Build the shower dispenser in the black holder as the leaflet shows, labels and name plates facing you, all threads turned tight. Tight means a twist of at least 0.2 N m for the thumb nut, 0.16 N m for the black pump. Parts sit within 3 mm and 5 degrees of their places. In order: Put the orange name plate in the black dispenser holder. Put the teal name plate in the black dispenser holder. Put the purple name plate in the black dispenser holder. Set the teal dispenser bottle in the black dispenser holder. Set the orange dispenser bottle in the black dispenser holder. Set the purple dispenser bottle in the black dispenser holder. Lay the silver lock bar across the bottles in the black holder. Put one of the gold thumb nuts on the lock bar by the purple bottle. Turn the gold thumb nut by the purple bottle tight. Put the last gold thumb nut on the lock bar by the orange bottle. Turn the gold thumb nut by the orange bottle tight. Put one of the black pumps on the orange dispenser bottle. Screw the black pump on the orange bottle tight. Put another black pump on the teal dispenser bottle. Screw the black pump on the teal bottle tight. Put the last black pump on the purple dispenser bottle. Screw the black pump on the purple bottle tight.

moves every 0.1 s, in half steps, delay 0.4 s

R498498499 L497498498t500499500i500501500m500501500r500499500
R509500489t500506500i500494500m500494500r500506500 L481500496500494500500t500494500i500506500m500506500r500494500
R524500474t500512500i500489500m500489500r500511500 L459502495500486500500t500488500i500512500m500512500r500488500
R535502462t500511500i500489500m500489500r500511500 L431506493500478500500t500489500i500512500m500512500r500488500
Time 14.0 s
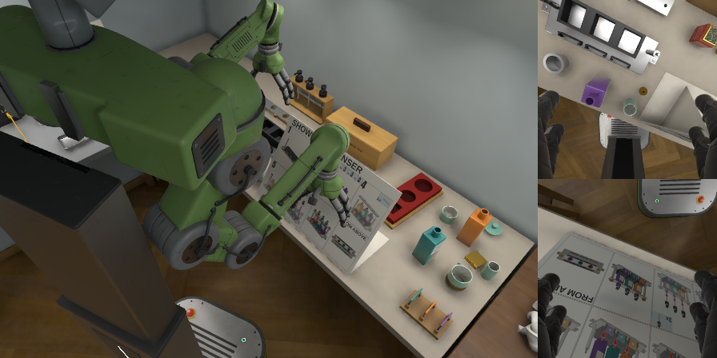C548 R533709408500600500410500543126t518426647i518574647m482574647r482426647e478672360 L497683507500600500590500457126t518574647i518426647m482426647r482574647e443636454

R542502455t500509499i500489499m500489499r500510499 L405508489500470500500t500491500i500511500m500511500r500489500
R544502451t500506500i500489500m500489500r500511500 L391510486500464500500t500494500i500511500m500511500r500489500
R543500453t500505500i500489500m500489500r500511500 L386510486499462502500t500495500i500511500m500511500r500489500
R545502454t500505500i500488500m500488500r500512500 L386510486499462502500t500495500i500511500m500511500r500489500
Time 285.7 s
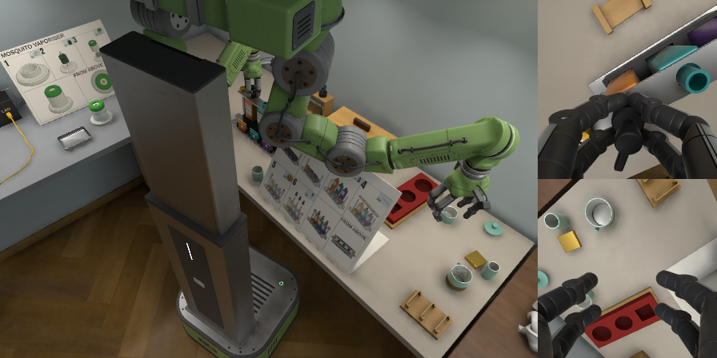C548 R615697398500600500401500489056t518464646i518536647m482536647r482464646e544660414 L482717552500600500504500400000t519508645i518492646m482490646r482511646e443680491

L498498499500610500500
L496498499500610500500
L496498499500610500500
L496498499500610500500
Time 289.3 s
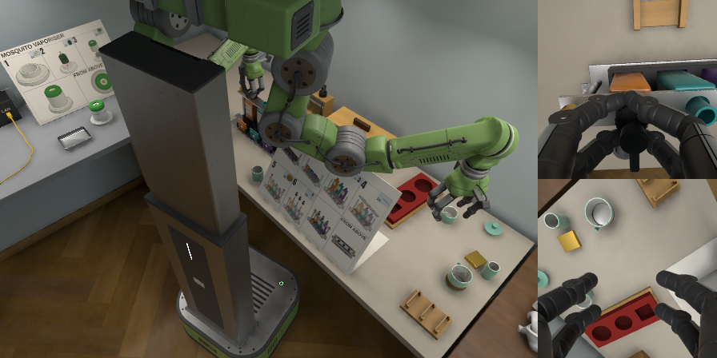C548 R614697398500600500401500489056t518464646i518536647m482536647r482464646e544660414 L481718552500600500559500419000t522503643i518492646m482498643r482510645e440660487

L501494496498534499500t496489494i500530484m500518489r500473486
L501494498500516500500
Le497472497
Le498474495
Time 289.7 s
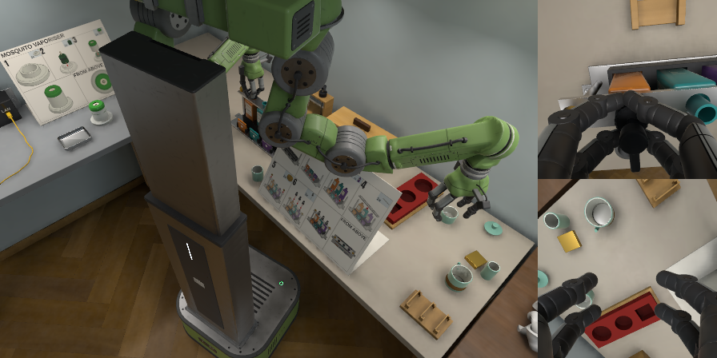C548 R615697398500600500401500489056t518464646i518536647m482536647r482464646e544660414 L481718552500600500553500415000t522502643i518491646m482499643r482510645e440660487

hold
hold
L501496496501486498500t496491495i500531483r500472485
L501496496501468498500t497498498i500520489m500507494r500481491
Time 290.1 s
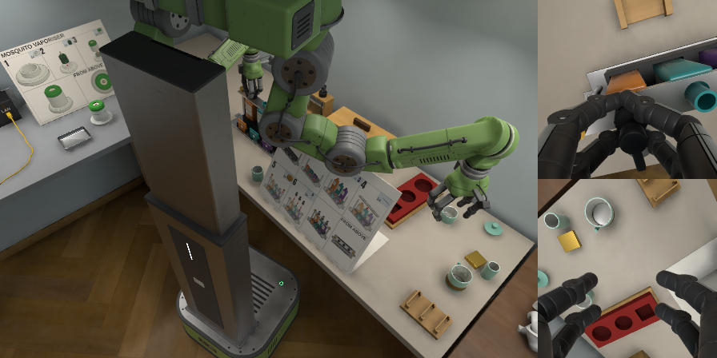C548 R615697398500600500401500489056t518464646i518536647m482536647r482464646e544660414 L481718552499600499540500409000t523499642i518490647m482500643r482511646e441658488

L501496498501462498500t497513502i500499497m500489501r500501498
L501496498501462498500t497523503i500484500m500476503r500516501
L501496498500468500500t497526504i500481501m500474504r500519502
L501496496500476500500t497527504i500481501m500476503r500521502
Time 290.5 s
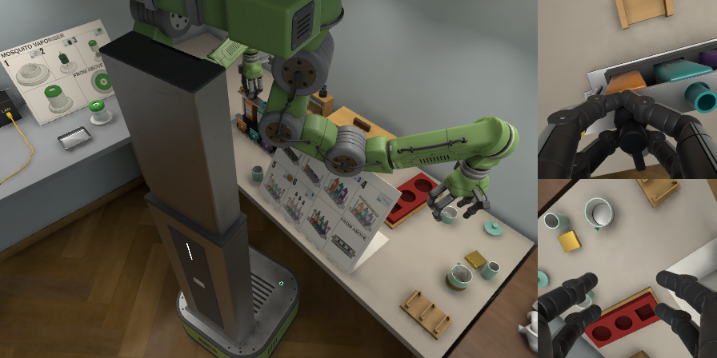C548 R615697398500600500401500489056t518464646i518536647m482536647r482464646e544660414 L481718552500600499544500410000t523500642i518491647m482500643r482510646e441657487

L500498496502486501500t498515502i500492501m500490501r500513501
Lt499502500i500498500m500498500r500503500
Lt500496500m500502500r500498500
L496500500
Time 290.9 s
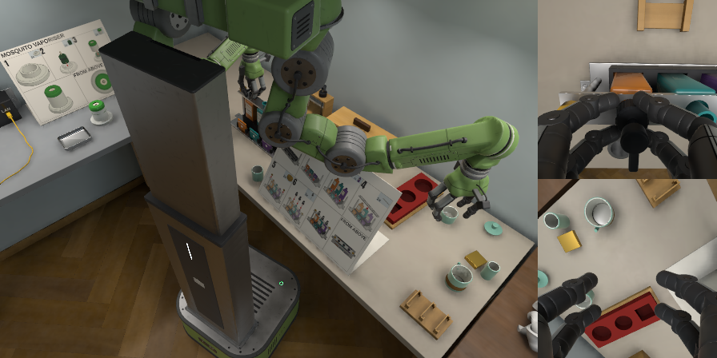C548 R614697398500600500401500489056t518464646i518536647m482536647r482464646e544660414 L482717552500600499566499425022t520519645i518480646m482481646r482518646e441658487

hold
Lt500499500r500499500
hold
hold
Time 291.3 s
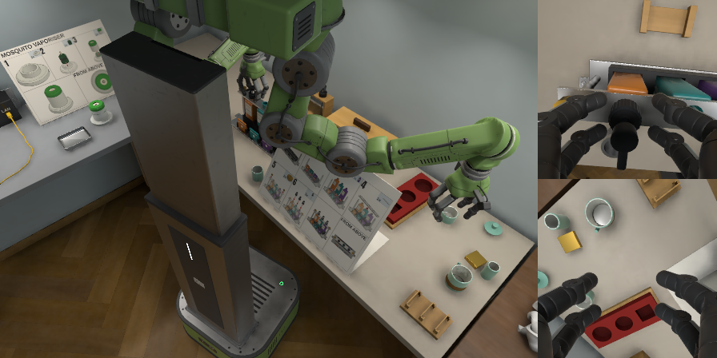C548 R615697397500600500401500489056t518464646i518536647m482536647r482464646e544660414 L482717552500600500571500429041t518530647i518472647m482472647r482529647e440658487

L498476499
L498454499
L498440499e502486505
L502438501498496499500e508492512
